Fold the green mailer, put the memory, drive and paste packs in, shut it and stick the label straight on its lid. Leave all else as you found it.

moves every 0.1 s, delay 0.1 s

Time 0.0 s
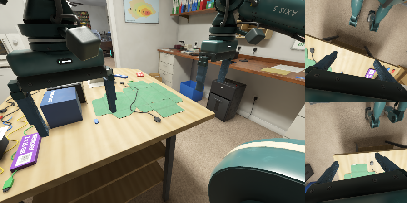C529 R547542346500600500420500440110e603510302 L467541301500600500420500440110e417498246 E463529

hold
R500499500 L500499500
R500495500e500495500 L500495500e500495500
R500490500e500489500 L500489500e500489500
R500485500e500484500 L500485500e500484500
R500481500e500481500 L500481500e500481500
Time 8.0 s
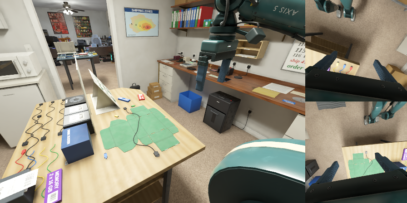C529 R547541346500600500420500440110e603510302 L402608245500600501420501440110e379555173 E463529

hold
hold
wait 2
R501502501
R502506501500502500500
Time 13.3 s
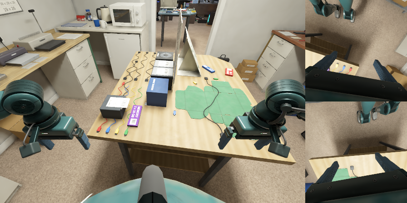C543 R572603302500600500400500500110e633548257 L432603302500600500400500500110e371550259 E500543

B495490508
B494489510
B493487511
B492486512
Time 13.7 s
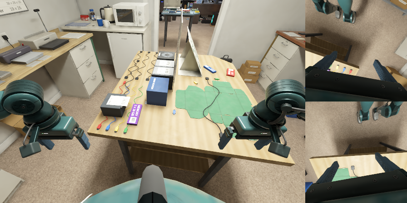C543 R572603302500600500400500500110e633548257 L432603302500600500400500500110e371550259 E500543

B492484514
B491482516
B490481517
B489480518
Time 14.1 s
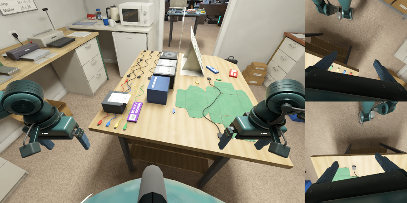C543 R572603302500600500400500500110e633548257 L432603302500600500400500500110e371550259 E500543

B488478519
B487476520
B487475522
B487474523
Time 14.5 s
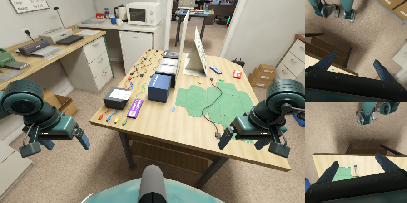C543 R572603302500600500400500500110e633548257 L432603302500600500400500500110e371550259 E500543

B486472524
B485471525
B484469527
B483468528
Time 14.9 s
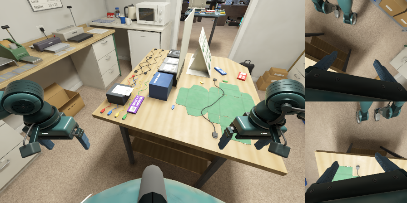C543 R572603302500600500400500500110e633548257 L432603302500600500400500500110e371550259 E500543

B483467528
B483467529
B482466530
B482465531
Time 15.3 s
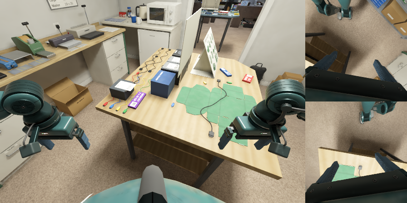C543 R572603302500600500400500500110e633548257 L432603302500600500400500500110e371550259 E500543

B481463532
B481462533
B481462533
B480462533
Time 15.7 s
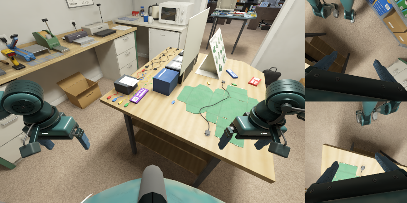C543 R572603302500600500400500500110e633548258 L432603302500600500400500500110e371550259 E500543

B480461534
B480460534
B479460535
B479460535
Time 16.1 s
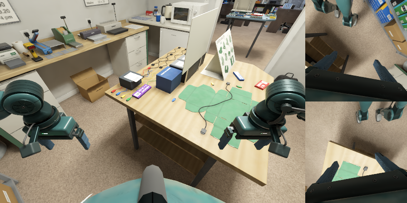C543 R572603302500600500400500500110e633548257 L432603302500600500400500500110e371550259 E500543

B479459536
B479459536
B479459536
B479459535
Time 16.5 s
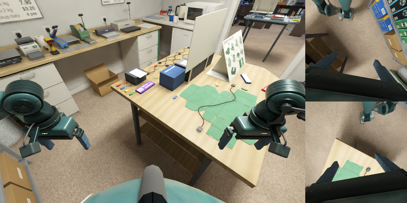C543 R572603302500600500400500500110e633548257 L432603302500600500400500500110e371550259 E500543

B479458535
B479459536
B480459536
B480459535
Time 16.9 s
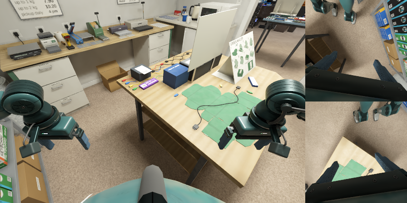C543 R572603302500600500400500500110e633548258 L432603302500600500400500500110e371550259 E500543

B479460535
B479460535
B480460534
B480461534
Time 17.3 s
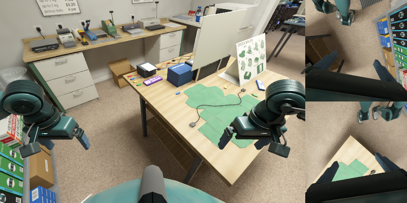C543 R572603302500600500400500500110e633548258 L432603302500600500400500500110e371550259 E500543

B480462533
B481463533
B481463532
B482464531
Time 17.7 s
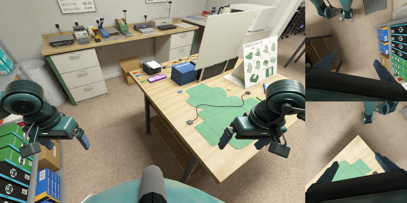C543 R572603302500600500400500500110e631548257 L432603302500600500400500500110e370550262 E500543

B482464531
B482466530
B482467529
B483468528
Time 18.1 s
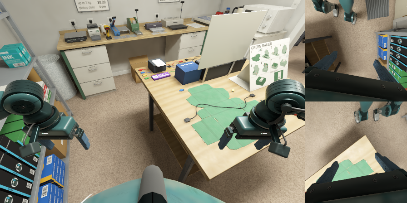C543 R572603302500600500400500500110e631548257 L432603302500600500400500500110e370550261 E500543

B484469527
B485470526
B485471525
B486472524
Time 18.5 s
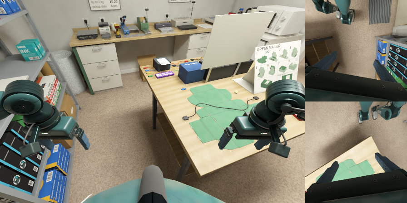C543 R572603302500600500400500500110e633548257 L432603302500600500400500500110e371550259 E500543

B486474523
B487476521
B488477520
B489478519
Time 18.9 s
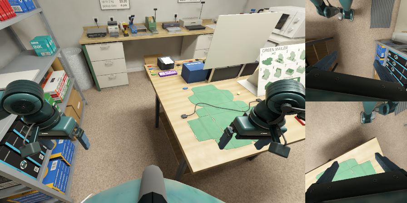C543 R572603302500600500400500500110e632548257 L432603302500600500400500500110e370550261 E500543

B489480518
B490481516
B491483515
B492484514
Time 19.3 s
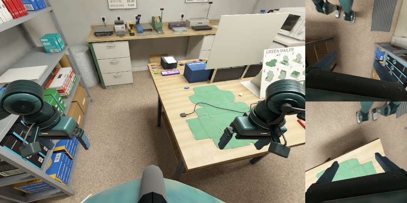C543 R572603302500600500400500500110e633548258 L432603302500600500400500500110e371550259 E500543

B492486512
B493488510
B494490509
B496491508
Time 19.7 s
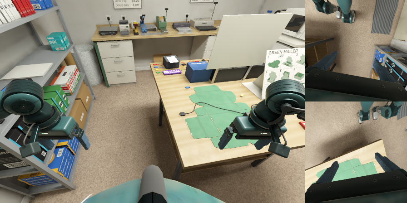C543 R572603302500600500400500500110e632548257 L432603302500600500400500500110e370550260 E500543

B497493507
B497495505
B498496503
hold
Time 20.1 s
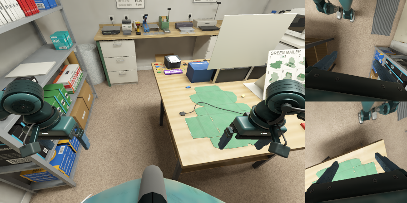C543 R572603302500600500400500500110e632548257 L432603302500600500400500500110e371550259 E500543

hold
hold
hold
hold
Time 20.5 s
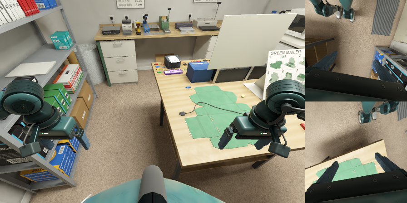C543 R572603302500600500400500500110e633548257 L432603302500600500400500500110e371550259 E500543

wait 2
B500499500
B500496501
B499493501
B499491501
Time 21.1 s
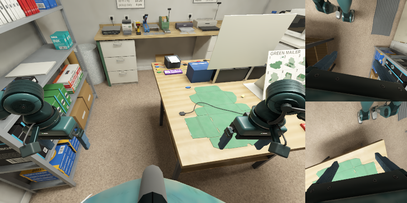C543 R572603302500600500400500500110e633548257 L432603302500600500400500500110e371550259 E500543

B499489502
B499486502
B499483503
B499481503
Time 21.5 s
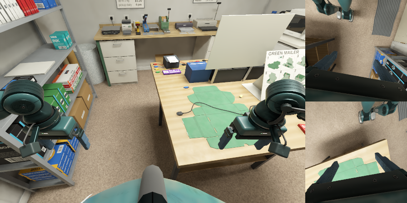C543 R572603302500600500400500500110e634548257 L432603302501600500400501500110e372550259 E500543

B498479503
B498476503
B498474504
B498472505
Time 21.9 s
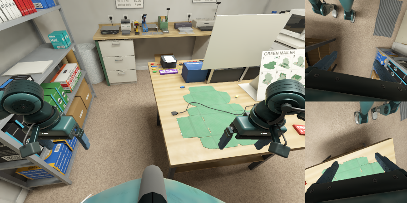C543 R572603302500600500400500500110e633548257 L432603302501600500400501500110e371550259 E500543

B498471505
B497469505
B497467505
B497466505
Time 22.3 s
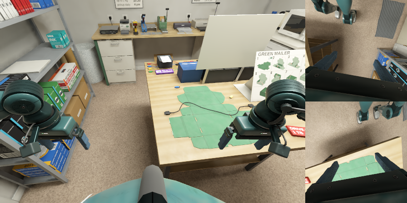C543 R572603302500600500400500500110e633548257 L432603302500600500400500500110e371550259 E500543

B498465505
B497463505
B497462506
B497462506
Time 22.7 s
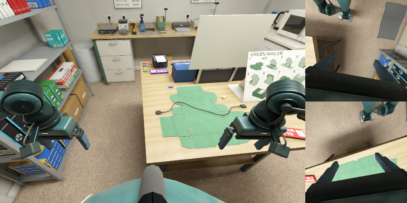C543 R572603302500600500400500500110e633548257 L432603302500600500400500500110e371550259 E500543

B497462506
B497461506
B497460506
B497460506
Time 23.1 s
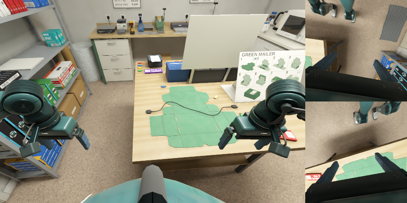C543 R572603302500600500400500500110e635548257 L432603302500600500400500500110e373550258 E500543

B497461506
B497461506
B497462506
B497462506
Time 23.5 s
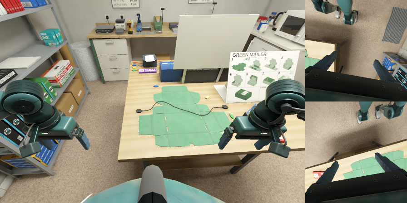C543 R572603302500600500400500500110e633548257 L432603302500600500400500500110e371550259 E500543

B497463506
B497464506
B498465505
B498466505
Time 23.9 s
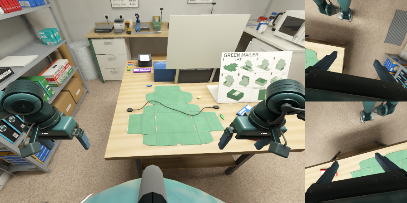C543 R572603302500600500400500500110e634548258 L432603302500600500400500500110e373550259 E500543

B498468505
B497470505
B497471504
B498473504
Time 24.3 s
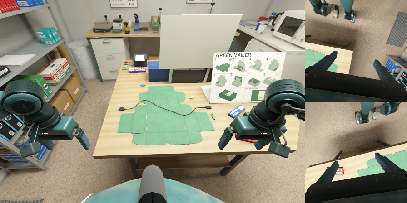C543 R572603302500600500400500500110e634548257 L432603302500600500400500500110e373550258 E500543

B498476504
B498478504
B499480503
B499482503
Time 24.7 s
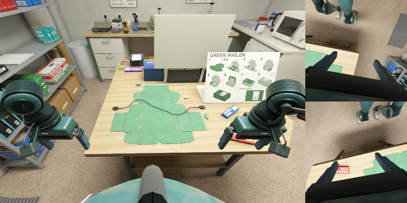C543 R572603302500600500400500500110e634548258 L432603302500600500400500500110e372550259 E500543

B499484502
B499487502
B499489502
B499492501
